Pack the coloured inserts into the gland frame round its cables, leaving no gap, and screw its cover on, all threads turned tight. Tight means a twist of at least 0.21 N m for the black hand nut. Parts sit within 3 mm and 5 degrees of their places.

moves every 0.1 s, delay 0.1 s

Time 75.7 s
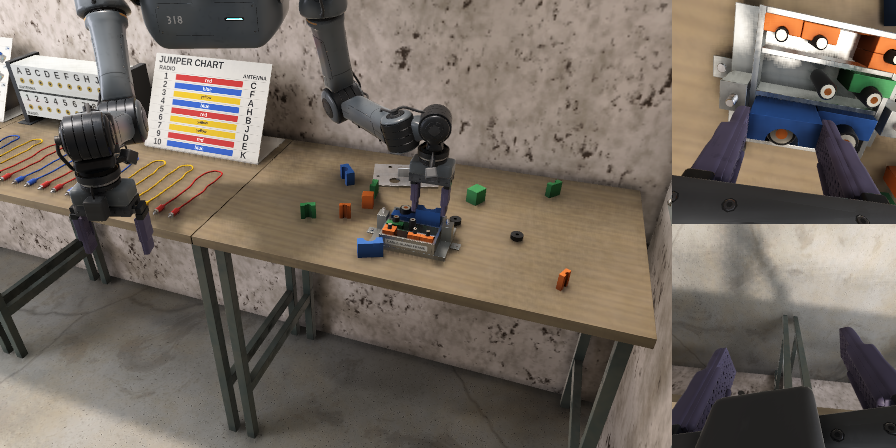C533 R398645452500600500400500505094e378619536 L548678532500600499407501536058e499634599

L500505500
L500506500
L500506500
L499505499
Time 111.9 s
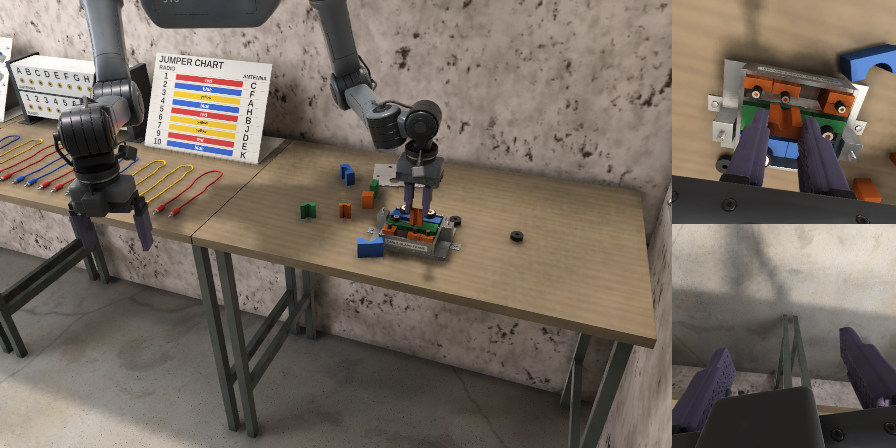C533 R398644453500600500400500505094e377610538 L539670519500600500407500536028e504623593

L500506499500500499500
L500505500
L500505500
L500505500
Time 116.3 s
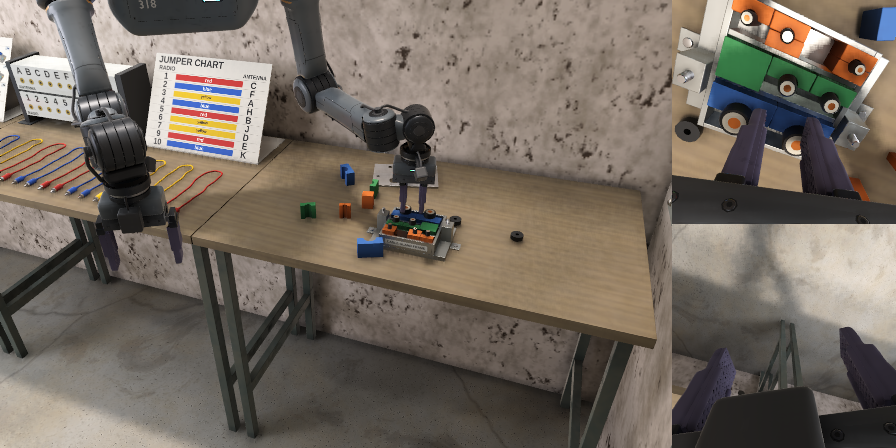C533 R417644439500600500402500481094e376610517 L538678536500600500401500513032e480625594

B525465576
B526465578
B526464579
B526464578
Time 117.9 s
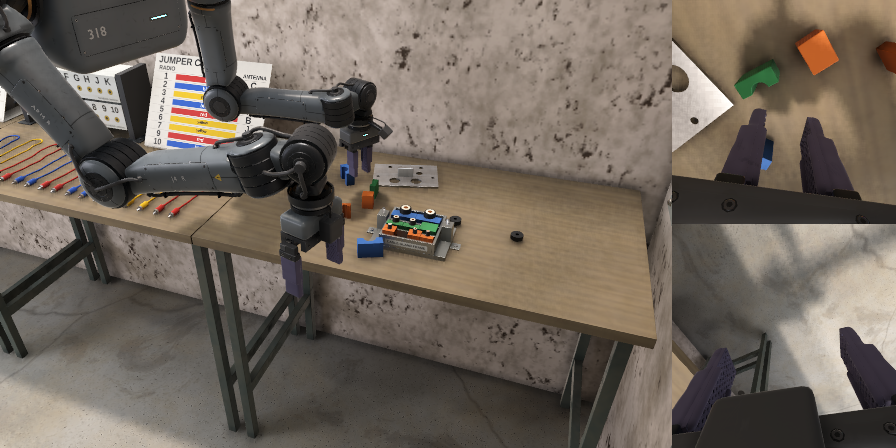C533 R487643429500600500442500419094e404610458 L509678583500600500419500441032e426625585

hold
hold
hold
L487498488500507500523
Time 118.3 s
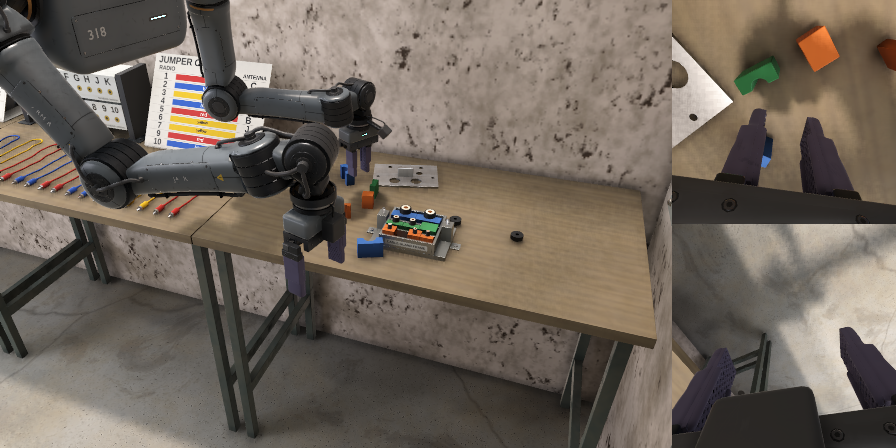C533 R487644429500600500442500419094e404610458 L508678583500600500419500441032e426625585

L474497476500514500500
L463499467500518500500
L459499461500521500500
L456500459500523500500
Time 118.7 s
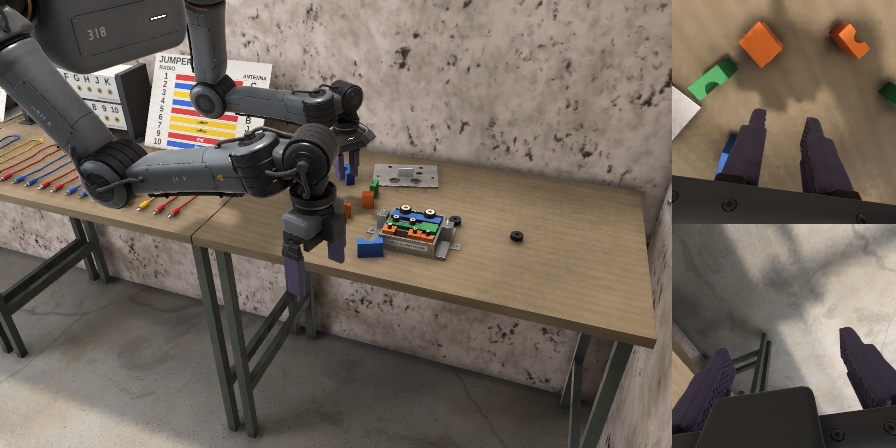C533 R487644429500600500442500419094e404610458 L498677575500600500410501457032e416623588

L457500461500523500500
L464500467499519501500
L474500476499514501500
L487500487
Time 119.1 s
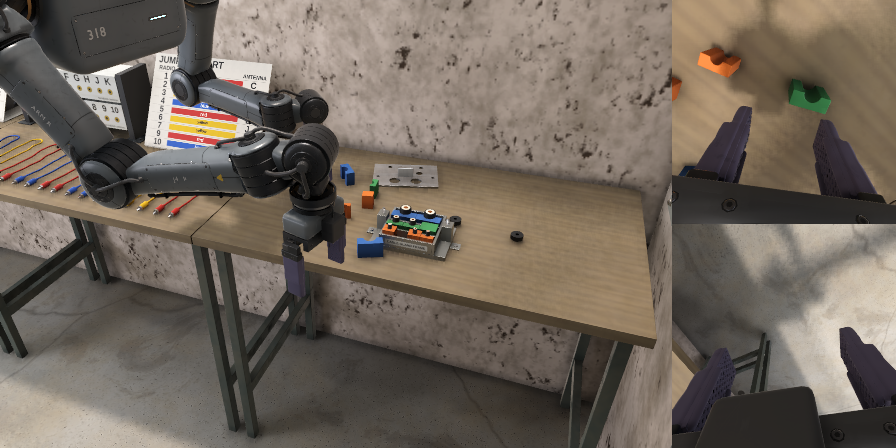C533 R487644429500600500442500419094e404610457 L479677559500600501401500488055e404618597

L496500496500502500500
hold
hold
hold
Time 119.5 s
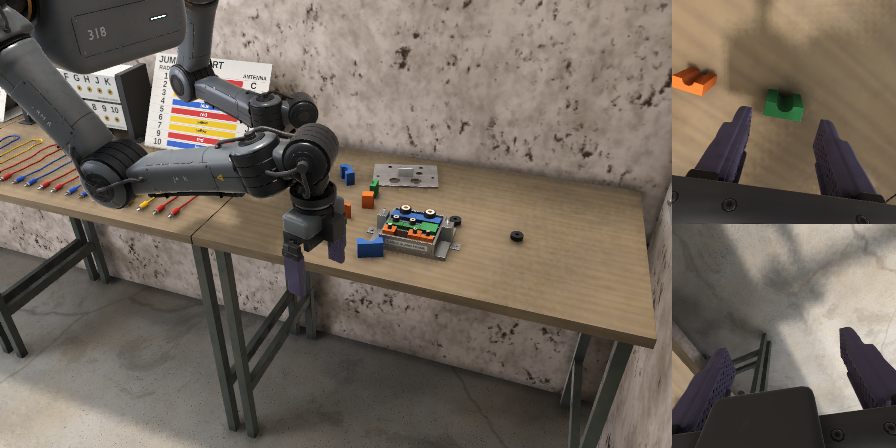C533 R487644429500600500442500419094e404610457 L475677556500600500400500495055e403617599

hold
L501512501500501500500
L501523501500502500500
L499522499
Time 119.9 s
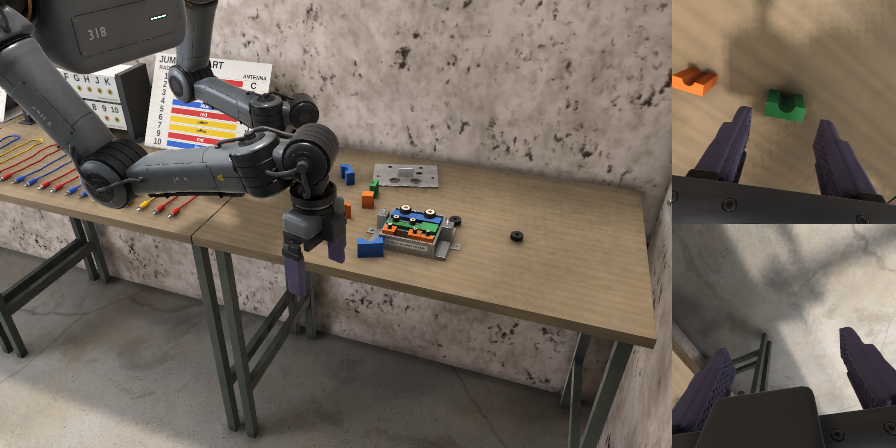C533 R488644429500600500442500419094e404610457 L475679556500600500400500496055e401618596

L500516500
L500509501
hold
hold
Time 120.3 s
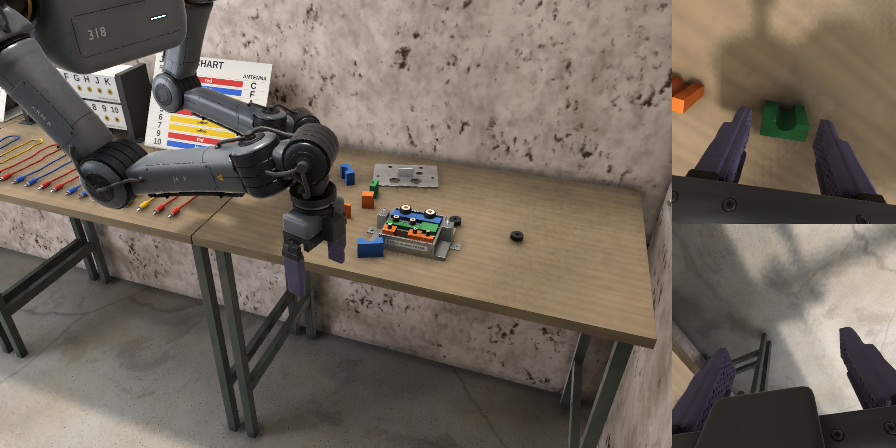C533 R487644429500600500442500419094e404610457 L475687556500600500400500497055e396619584

hold
L500500500500500500460
L500500500500500500460
L500500500500500500460
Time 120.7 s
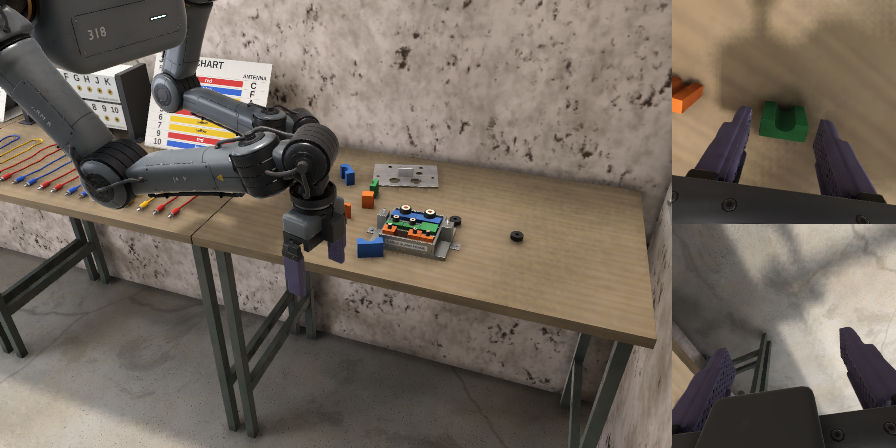C533 R487644429500600500442500419094e404610457 L475687556500600500400500497055e396619584

L500500500500500500460
L500500500500500500490
L500500500500500500490
L501497500500500500490
L505482499
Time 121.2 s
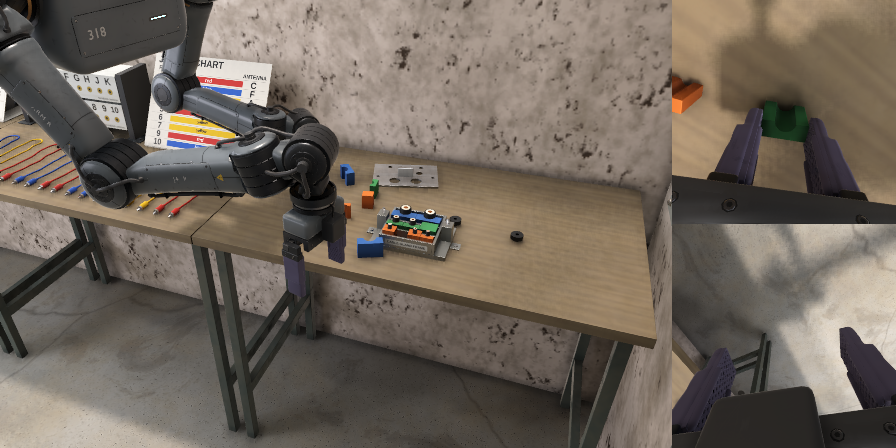C533 R487644429500600500442500419094e404610457 L475687556500600500400500497038e396619584

L511467497
L524465493500504500500
L538469486499507501500
L546477481499510501500
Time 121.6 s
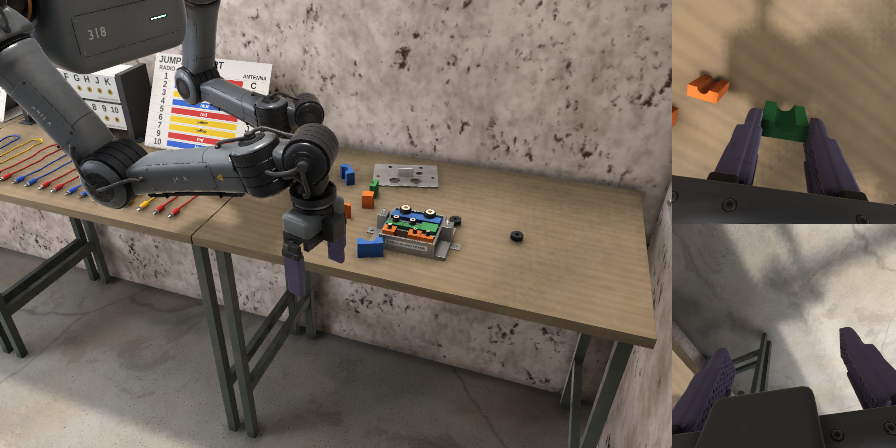C533 R487644429500600500442500419094e404610458 L480676554501600501400501499038e409619599

L549486481500512500500
L552494481500512500500
L557498479499512500500
L560499478499512499500
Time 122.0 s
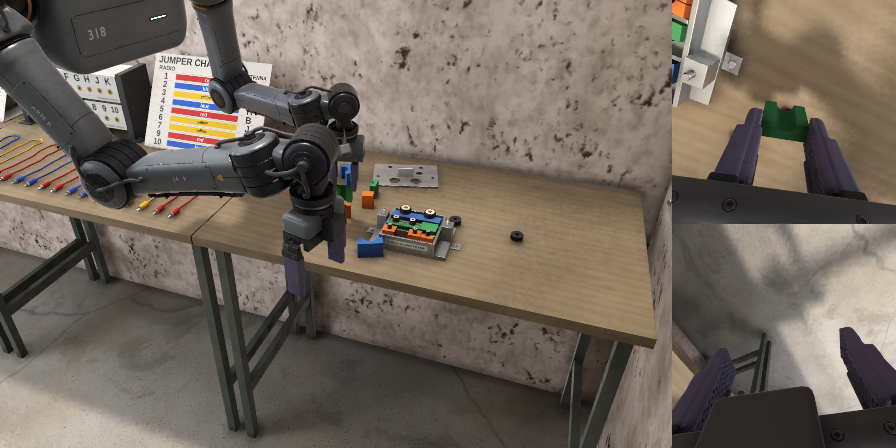C533 R487644429500600500442500419094e404610457 L501669545500600500401499516038e431623591

L557499479500512499500
L547500483500510499500
L535500488500507499500
L518500493500504500500
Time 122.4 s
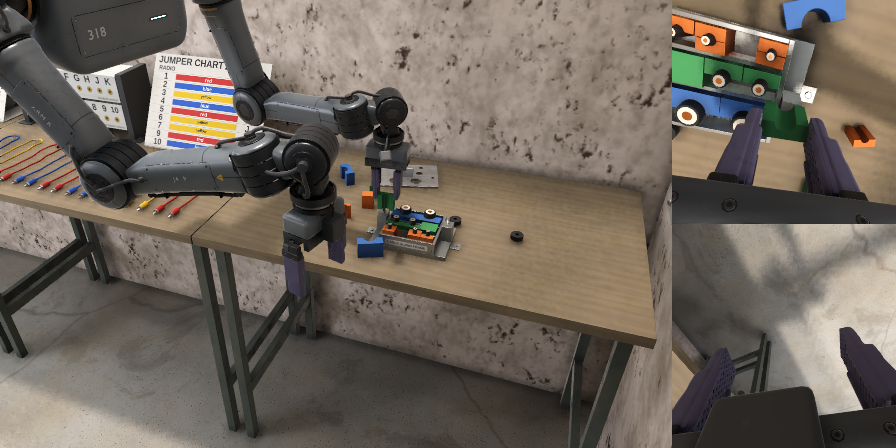C533 R488643429500600500442500419094e404610457 L525669534500600500405500533038e448623573

hold
hold
hold
hold
